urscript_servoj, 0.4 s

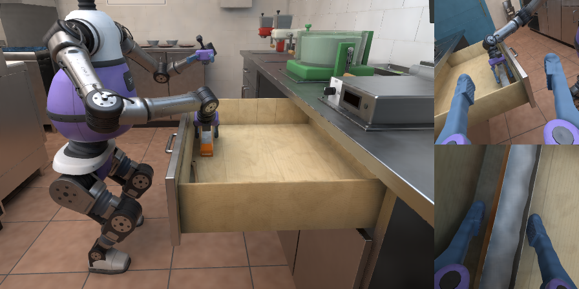R joints 43 46 -53 90 -89 70 -62, 496 -198 25, 0 59 -81, 100 0 0, 60. L joints 38 31 -23 93 123 -82 114, 472 116 273, -20 -98 -10, -98 21 -7, 100. Torso joints 148. Camera 501 -1210 428, 3 91 -41, 100 -4 0
servoj([0.7455, 0.8037, -0.9331, 1.5757, -1.5596, 1.2188, -1.0773]) # right
rq_move(102) # right
servoj([0.6582, 0.5449, -0.3948, 1.6261, 2.1454, -1.4290, 1.9836]) # left
rq_move(0) # left
set_torso([0.148])

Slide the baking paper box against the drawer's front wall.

servoj([0.8110, 0.8259, -0.9094, 1.6299, -1.5311, 1.2862, -1.0077]) # right
rq_move(155) # right
